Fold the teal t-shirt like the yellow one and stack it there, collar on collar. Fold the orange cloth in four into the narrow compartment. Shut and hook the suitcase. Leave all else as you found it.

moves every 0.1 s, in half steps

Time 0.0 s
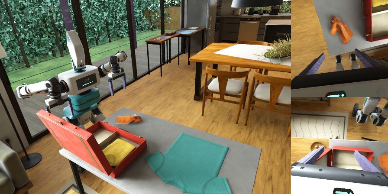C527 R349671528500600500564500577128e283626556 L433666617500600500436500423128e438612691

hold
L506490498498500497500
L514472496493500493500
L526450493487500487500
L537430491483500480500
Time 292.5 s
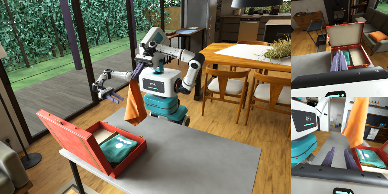C527 R439672588580526446444500417040e399655698 L471609536448557437421495561002e572591548

hold
hold
hold
hold
hold
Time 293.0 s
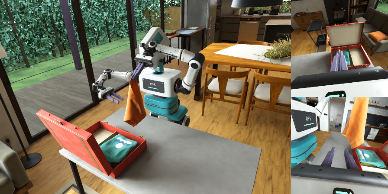C527 R439672588580526446444500417040e399655698 L471609536448557437421495561002e572591548

hold
hold
hold
hold
hold
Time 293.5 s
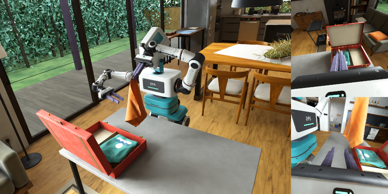C527 R439672588580526446444500417040e399655698 L471609536448557437421495561002e572591548

hold
hold
hold
hold
hold
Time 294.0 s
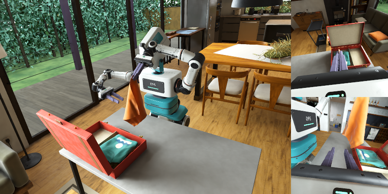C527 R439672588580526446444500417040e399655698 L471609536448557437421495561002e572591548

hold
hold
hold
hold
hold
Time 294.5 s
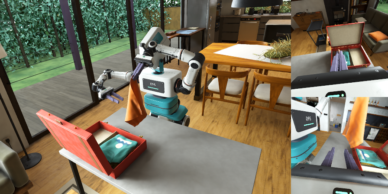C527 R439672588580526446444500417040e399655698 L471609536448557437421495561002e572591548

hold
hold
hold
hold
hold
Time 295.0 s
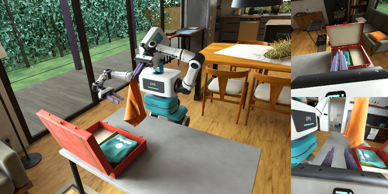C527 R439672588580526446444500417040e399655698 L471609536448557437421495561002e572591548

hold
hold
hold
hold
hold
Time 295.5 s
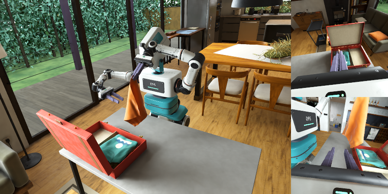C527 R439672588580526446444500417040e399655698 L471609536448557437421495561002e572591548

hold
hold
hold
hold
hold
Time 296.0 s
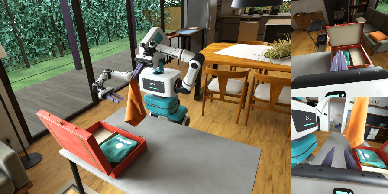C527 R439672588580526446444500417040e399655698 L471609536448557437421495561002e572591548

hold
hold
hold
hold
hold
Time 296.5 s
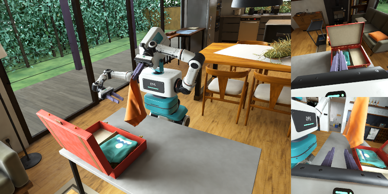C527 R439672588580526446444500417040e399655698 L471609536448557437421495561002e572591548

hold
hold
hold
hold
hold
hold
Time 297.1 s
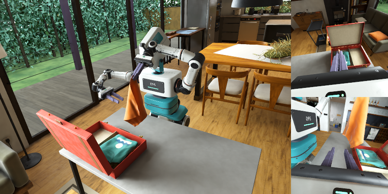C527 R439672588580526446444500417040e399655698 L471609536448557437421495561002e572591548

R506492494500500500496
R512484485502500499500
R518478477503500498500
R523472469505500497500
R527470464505500497500
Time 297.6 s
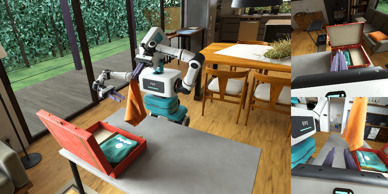C527 R444666582580526447444503417036e397654693 L471609536448557437421495561002e572591548

R532472461504500495500e484488460 Le502500499
R534476457502500496500
R534482457503500498500
R536488459503500498500
R537492458503500498500
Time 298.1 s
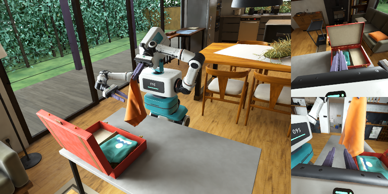C527 R454661570581526448445508417036e393652681 L471609536448557437421495561002e572591548

R537494460502502496500
R533496465
R526498474502500499500
R519500481
R510500489
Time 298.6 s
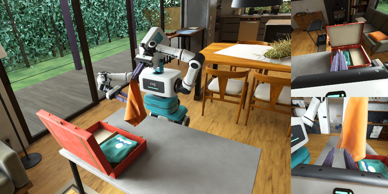C527 R461661563582526448445510417036e392651671 L471609536448557437421495561002e572591548

hold
R500500500
hold
hold
hold
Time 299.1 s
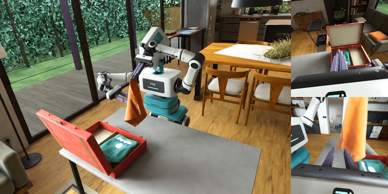C527 R462661562582526448444510417036e392651671 L471609536448557437421495561002e572591548

hold
hold
R504502495500500500494
R508504490e499494491
R514508484500502500494e499494484
R518508479e499496479
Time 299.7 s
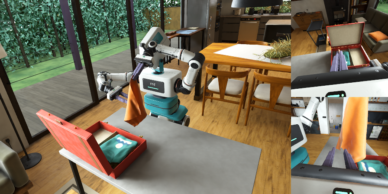C527 R463661560581526448444510418030e391650669 L471609536448557437421495561002e572591548

R525510480
R527510479
R525510480502500499500
R523508483
R518506487500500500497
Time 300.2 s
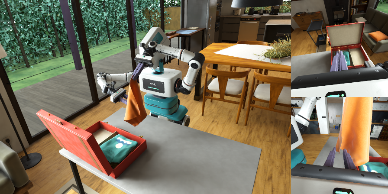C527 R470664555581526448444511418030e391650661 L471609536448557437421495561002e572591548

R514504491
R507502496
hold
R500500500
hold
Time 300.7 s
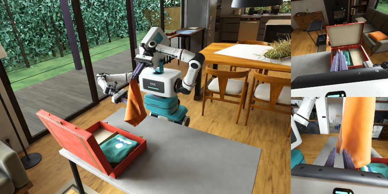C527 R472665554581526448444511418027e391650659 L471609536448557437421495561002e572591548

hold
hold
R500500500500500500494
hold
R500500500500500500494
hold
R500500500500500500494
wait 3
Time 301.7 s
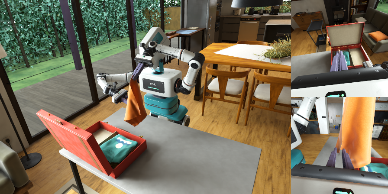C527 R472665554581526448444511418021e391650659 L471609536448557437421495561002e572591548

hold
R500500500500500500494
hold
R500500500500500500497
hold
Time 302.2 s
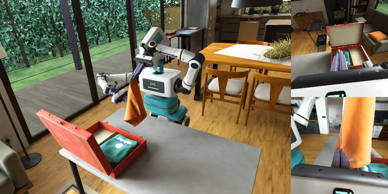C527 R472665554581526448444511418002e391650659 L471609536448557437421495561002e572591548

R500500500500500500497
hold
hold
R500500500500500500504
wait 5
R497498502501500502500 L503500498504498502500
R493496504503500505500 L506500498508496502500
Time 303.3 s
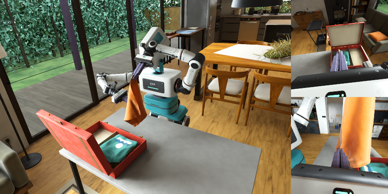C527 R472664554581527448444511418002e391650660 L471609536448558438421493560002e572591548

R490494506505500508500 L508502497511494503500
R489494509504500510500 L508502497514494503500e506498501
R489494509504498510500 L510502496514492503500
R488494510506498510500 L511500498515490505500
R488492510507498512500 L511502495517490504500
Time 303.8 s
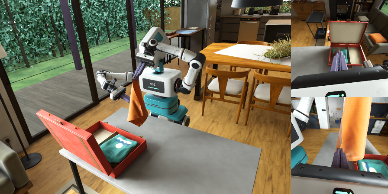C527 R468663556579537450444509418002e392644661 L474610535450564442417483552002e573591548

R488490510507498512500 L512504497518490503500
R486490511507498512500 L512506497519488504500
R484490512509498514500 L512506497519486504500
R483490511509498514500 L514506496521484503500
R483488511508498516500 L514508496521484503500
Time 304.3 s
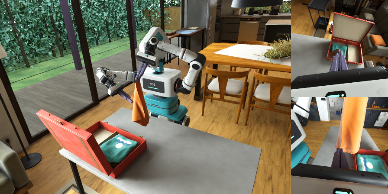C527 R464660559574550455444509418002e393638661 L478611534455573449412471537002e574592547

R481486512508500516500 L512510497522482505500
R481486512510500515500 L512510497524482504500
R481488512511498517500e510466494 L512512497523482502500
R480488510511498517500e512464493 L514516496524480501500
R482488509511498517500 L514516496524478501500
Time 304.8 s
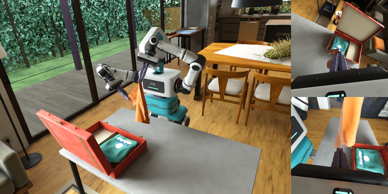C527 R459656563565565461444507418002e395629660 L481615533461582459408462513002e573593545

R482488509509498518500 L512518497523478502500
R480488510510498520500 L511520498522478501500
R480488510510500520500 L511520498523476500500
R481490507511500517500 L511524498523476500500
R480492506511498517500 L511526498523476500500e501504494
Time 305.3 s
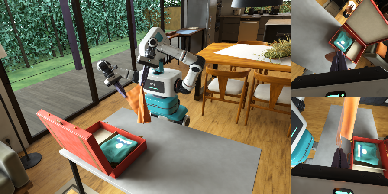C527 R453653565553579469444505418002e399621657 L484621533468590470409462483002e572594543

R482492505512498519500 L510526496522476498500e500502496
R482492505510500520500 L510528496522476498500e496506493
R483492503509500518500 L508530497519476497500
R482492502511500517500 L506530498519476497500
R482494502511500517500 L506530498519476497500
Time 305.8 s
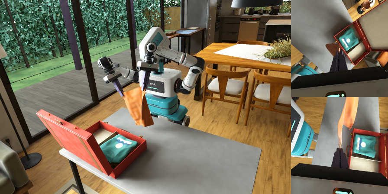C527 R448651566539589477443503418002e404614651 L486629532476595482415470456002e571596542

R484496501508498516500 L505532497518476495500
R484496501508498516500 L503530498517478494500
R486496500510500515500 L503530501516478495500
R487496499509500514500 L504530500514478496500
R487494499507500515500 L504530500514480496500
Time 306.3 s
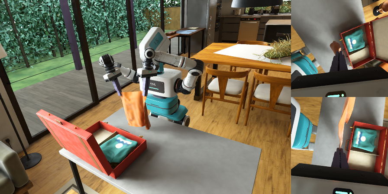C527 R444649566525596485444502417002e409609646 L488638532483598493426482435002e569598539

R487496499507500515500 L502528499513482494500
R490498499506500513500 L500526500513482494500
R490498499506500510500e519482488 L500526500511484495500
R492496498506500510500 L500524500510486494500
R493496497505500511500 L501520502508486495500
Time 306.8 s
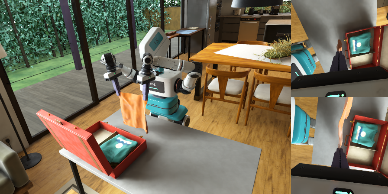C527 R441648565514599491443500417002e414604642 L488645532489599502437494423002e567601536

R493498497504500510500 L501520502507486496500e496500500
R494498499504500507500 L500518500507488496500e496500500
R494498499504500507500 L498514501505492497500
L498508501503496498500
hold
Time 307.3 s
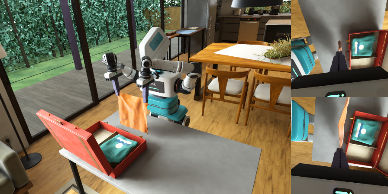C527 R440648565508599494444500417002e416603639 L488648532491599506443500418002e566601536

hold
hold
hold
hold
hold
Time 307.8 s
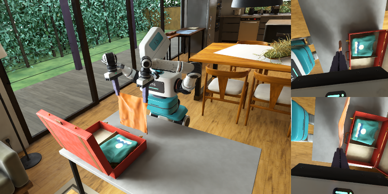C527 R440648565509599494443500417002e416603639 L488648532491599506443500418002e566601536

hold
hold
hold
hold
hold
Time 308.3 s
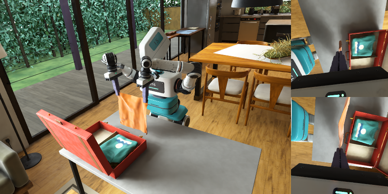C527 R440648565509599494443500418002e416603639 L488648532491599505443500418002e566601536

hold
hold
hold
hold
hold
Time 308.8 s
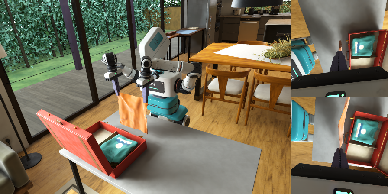C527 R440648565509599494443500418002e416603639 L488648532491599506443500418002e566601536

hold
hold
hold
R494506494 L496506493
R488512489 L494512487500498500500
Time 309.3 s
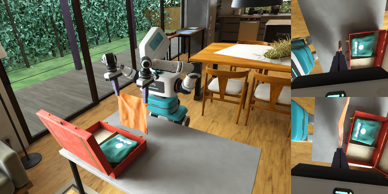C527 R439649564509599494444500417002e416603639 L487649531491599505443500418002e565602536

R486520485 L492520484
R489526486 L492526484
R493534493 L496534490
R500538500 L501540502501500502500
R506536510 L507536512
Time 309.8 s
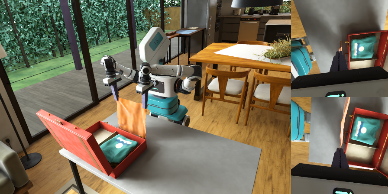C527 R437658562509599494443500418002e414606637 L486658529491599506444500417002e566605533

R513532518 L513530518
R516526525 L519524526
R522522531 L522522531e523496502
R523520533 L523522533502500499500
R522522531 L522522531
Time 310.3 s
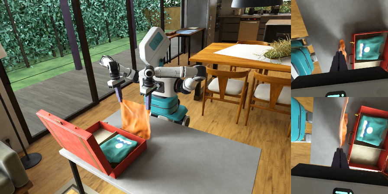C527 R443665570508599493443499418002e410607643 L492665537491599506444500417002e572605532

R520526528 L520524528
R520526528e496502519 L520526528
R520526528e496500517 L518526529
R519526526e493502516 L519528526
R516530525e492506514 L518530524
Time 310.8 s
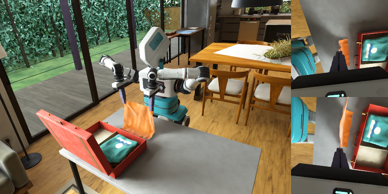C527 R448672578508599493444499417002e408608648 L497672545491599506444500417002e577607532

R518530524e494506513 L518530524
R518530524 L518528524
R518530524 L516530525
R516532525 L516532525
R516532525 L518530524
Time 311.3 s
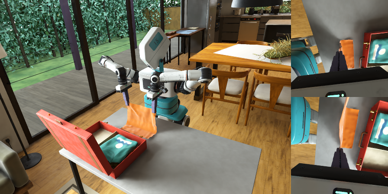C527 R452681585508599493443499418002e406610652 L502681552491599506444500417002e581609531

R518532524 L518530524e508500502
R518530524 L517532523
R517530523 L515532524
R517532523 L515532524
R516530521 L516528521
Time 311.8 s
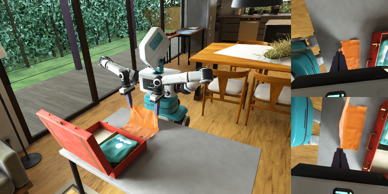C527 R457690591508599494443499418002e405612653 L506690558491599506444500417002e582610531

R513526518e499500503 L513526518
R509520514e501498502 L511520514
R505514508 L506514510
R503508505 L503508505
hold
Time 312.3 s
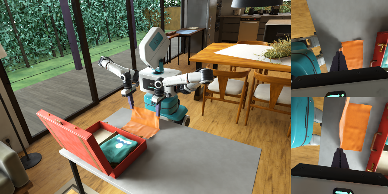C527 R459694594509599494444500417002e404612653 L508694561491599506444500417002e582610530

hold
hold
hold
hold
hold
L499500498
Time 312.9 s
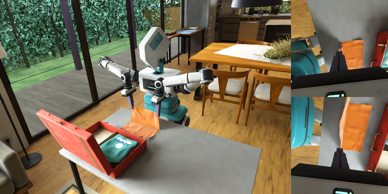C527 R459694594509599494443500417002e404612653 L508694561491599506444500417002e582610530

R496500493502500499500 L496500493
R490500488503498498500 L493500488502500499500
R486502481503498498500 L487502480502500496500
R482504476503500498500 L481504474504500495500
R477506472505500497500 L479506471505500497500
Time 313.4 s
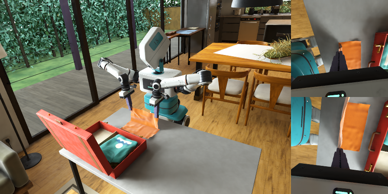C527 R456695589511599497444504417002e404614651 L504694556494599509444504417002e580612529

R476508470507500496500 L478508469505500497500e481506493
R477512467507500496500 L477512467506500494500
R478516469507500496500 L477514467506500494500
R478520469507500496500 L480520468507500496500
R479522471507500496500e501514471 L479522471507498496500
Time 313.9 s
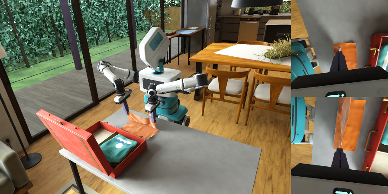C527 R449699580516599505445513418002e403619643 L499699547498599516444512418002e573615526

R480524472507500496500e502514470 L480524472507498496500
R481524474506500494500e501518471 L481526474507500496500
R484528475506500494500 L484528475508500495500
R485530476507500496500 L483530477508500495500
R484532479507502496500 L484532479507500496500
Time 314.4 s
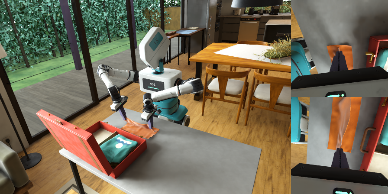C527 R445706573521597512446521419002e404624634 L494706540503597524445521419002e565621522

R486534481505500497500 L487532480505500497500
R488536481505500497500 L487534482503500498500
R489536483505500497500 L488536484503500498500
R489532486 L490534485
R490528488 L491530486502500499500
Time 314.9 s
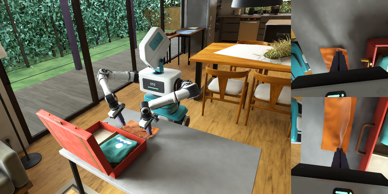C527 R441716569523596516446526420002e404631628 L491716535506596527446526420002e559628520

R495524492 L494522490
R497518495 L497516495e488504500
R499508498 L498508497
hold
L500500500
hold
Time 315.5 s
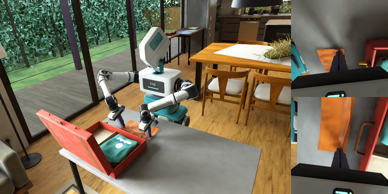C527 R441719568523596515446526420002e404633626 L490719534506596527446526420002e557630519

R500500500502500499520 L501500502500500500520
hold
R500500500502502499500
R498498497 L498500497
R497498495 L496498493
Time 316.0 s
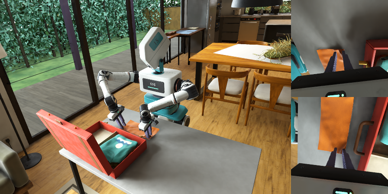C527 R441719567524596516445527421022e404633626 L490719534505596527446526420022e557630519

R495496492498500501500 L493496493
R494494490497500502500 L492492491496500500500
R493490488493500504500 L492488491493500504500
R493484488492500505500 L494486490493500504500
R495480492492500505500 L495482492493500504500
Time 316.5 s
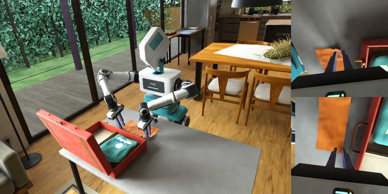C527 R439716564521597511445521419022e404632626 L488716531503597523445521419022e557628520

R494480494493500504500e504476510 L496478493493500504500
R496486498e503484505 L498484497495500503500
hold
hold
R500500500
hold
